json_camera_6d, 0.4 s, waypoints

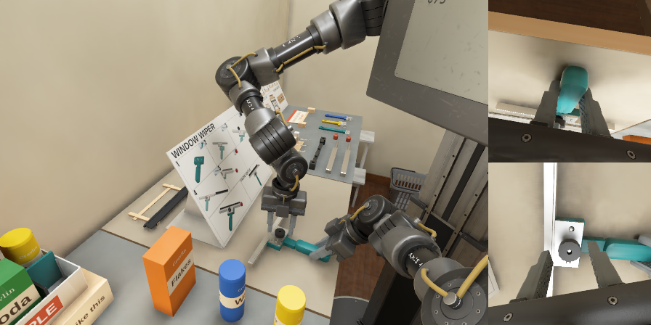R 100 181 774, -2 86 50, 98 12 -15, 46. L 193 234 745, -51 56 65, -48 44 -76, 25. Base. Camera 594, 2 -86 -51
{"right": {"position": [0.100, 0.181, 0.774], "rotation": [0.190, -0.492, 0.850, 0.981, 0.115, -0.153], "gripper": 0.046}, "left": {"position": [0.193, 0.234, 0.745], "rotation": [0.710, 0.703, -0.049, -0.485, 0.437, -0.758], "gripper": 0.025}, "base": [0.000, 0.000, 0.000]}

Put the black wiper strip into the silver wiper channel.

{"right": {"position": [0.049, 0.125, 0.672], "rotation": [-0.237, -0.331, 0.914, 0.970, -0.133, 0.204], "gripper": 0.049}, "left": {"position": [0.193, 0.234, 0.745], "rotation": [0.710, 0.702, -0.048, -0.484, 0.438, -0.758], "gripper": 0.001}, "base": [0.000, 0.000, 0.000]}
